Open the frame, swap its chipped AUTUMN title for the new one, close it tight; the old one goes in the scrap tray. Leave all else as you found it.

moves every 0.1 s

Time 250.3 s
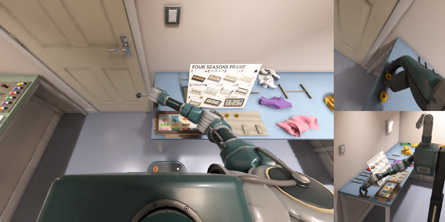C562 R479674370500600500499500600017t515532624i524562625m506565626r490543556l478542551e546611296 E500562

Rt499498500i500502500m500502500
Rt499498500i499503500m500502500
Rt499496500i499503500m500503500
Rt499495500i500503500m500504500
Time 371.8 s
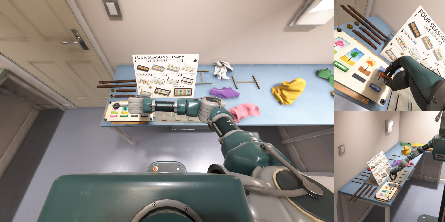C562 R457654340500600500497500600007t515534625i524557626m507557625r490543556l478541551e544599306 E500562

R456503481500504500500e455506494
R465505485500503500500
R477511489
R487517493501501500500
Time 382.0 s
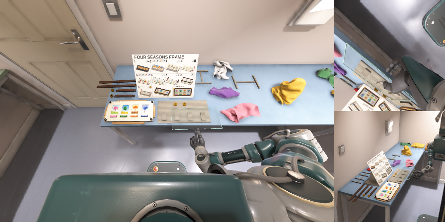C562 R548672307497507600512599493030t515524625i524569625m506569626r490540566l478540559e604593270 E500562

R499500513
R499500514
R498499514
R499499512
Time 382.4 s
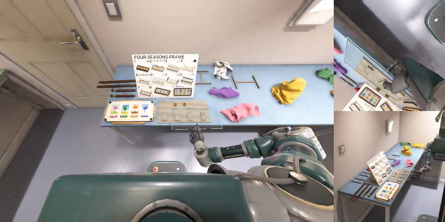C562 R548672314497507600512599493030t515524625i524569625m506569626r490540566l478540559e604592272 E500562

R499499510
R499499506
R499500502
hold
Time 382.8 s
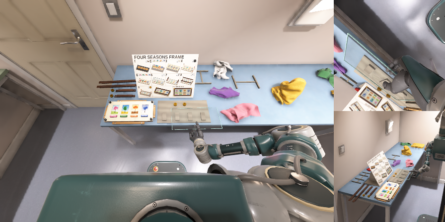C562 R548672317497507600512599493029t515524625i524569625m506569625r490540566l478540559e604592273 E500562

Rm501501500
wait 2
R499499500t500506500i500496500m500495500
hold
Rt500506500i500495500m500495500
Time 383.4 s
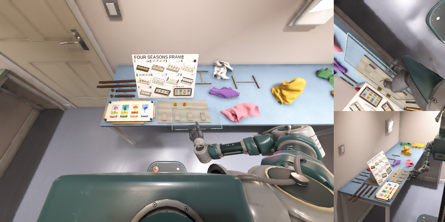C562 R548672317497507600512599493020t515529625i524565625m507564625r490540566l478540559e604592273 E500562

Rt500505500i500496500m500495500
Rt500505500i500501500m500495500
Rt500505500i500501500m500495500
Rt500505500m500499500
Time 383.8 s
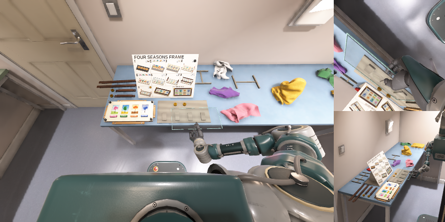C562 R548672317497507600512599493012t515535625i524565625m507560626r490540566l478540559e604592273 E500562

R499499499t500505500
Rt500505500
Rt500506500
Rt500505498i500497499m499496498
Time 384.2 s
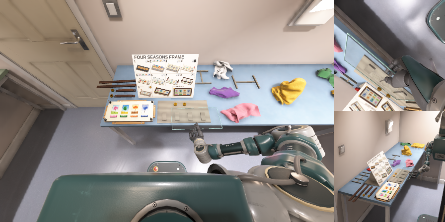C562 R548672317497507600512599493007t515541625i524565625m507562626r490540566l478540559e604592273 E500562

Rt502519491i499490497m499488495r500500498l501500499
Rt505532480i497482493m499481490r500500497l501500497
Rt507538472i497478491m499477487
Rt506536474m497477487r500500497
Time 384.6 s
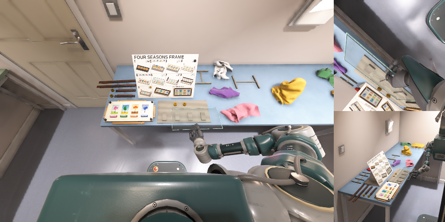C562 R548672317497507600512599493000t517548621i526560624m507558625r490540563l479540557e604592273 E500562

Rr500500497l500500498
Rl500500498
R499498499i493481491r500500497l500501498
hold
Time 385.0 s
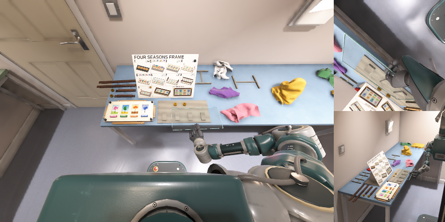C562 R548671317497508600512599493000t517548622i526560624m508558625r490540560l479540554e604592273 E500562

Rr500501497l500501498
R500498500
hold
R499496499i495480491r500501498l500501498
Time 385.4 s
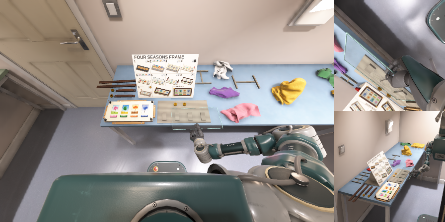C562 R548671317497508600512599493000t517548621i525560624m507558625r490541558l478541552e604591273 E500562

R499493499
R499490499
R499489499t505535475i498479490r499501499
R499486499501500500500
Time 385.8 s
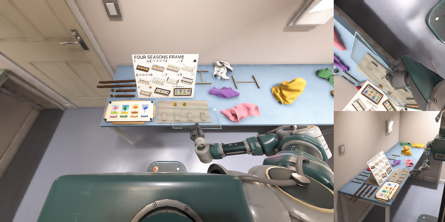C562 R548667317497508600512599493000t517548621i519561624m507557624r490542556l478542551e605590272 E500562

R499482499
R499479499e506488500
R499475500
R499474500
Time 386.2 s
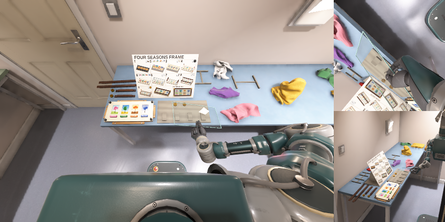C562 R548657317497508600512599493000t517548621i518561624m506556624r490542556l478542551e608585272 E500562

R499478499t503535476i502478490m498480488r500501500
R499485499
R499492499
hold
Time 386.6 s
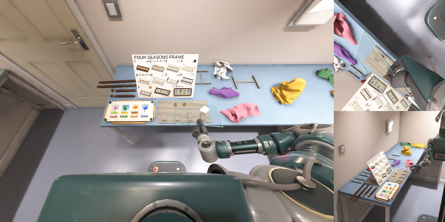C562 R548652317497508600512599493000t517548622i517561624m506556624r490543556l478542551e610582270 E500562

hold
Rt502535476i502477490
hold
Rt501535476i500478490
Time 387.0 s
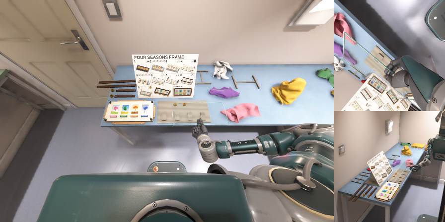C562 R548652317497507600512599493000t517546622i528556623m508558625r490543556l478542551e610582270 E500562

R495500498501501498500t500536474i494485493m497478486
R489499497501501497500t502538473i494492496m497476485
R481499495501500494500t503538474i495489495
R472499492500501491500t503537475i496485493m498477486
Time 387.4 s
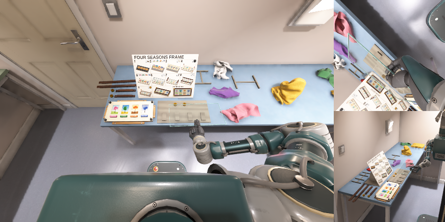C562 R542652316498507600519598494000t516547622i524560624m506557624r490543556l478542551e606587273 E500562

R467499490500501490500t503535476i496481492m499478487
R465499490501501489500e463531521
R465499490501501489500
R465499490500501489500
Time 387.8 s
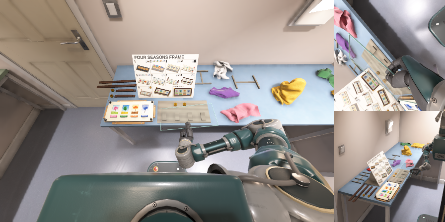C562 R528652312501507600534594493000t516547622i522560624m506557624r490543556l478542551e591600282 E500562

R470499491500501491500
R478499493501501493500
R486499496501501496500
hold
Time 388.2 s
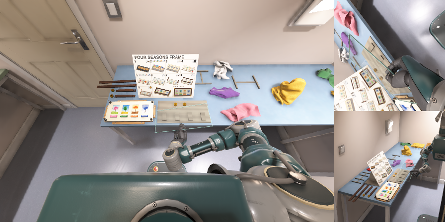C562 R520652309502507600542590493000t516547622i522560624m506557624r490543556l478542551e579608285 E500562

hold
R499499499
hold
hold
Rt502535476i498481491m499479487
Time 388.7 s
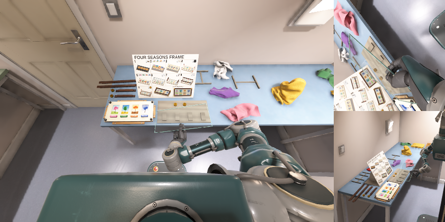C562 R519652309503507600542590493000t516547622i522560624m506557624r490543556l478542551e578609285 E500562

B501502500
B503509500
B505519500
B508530500
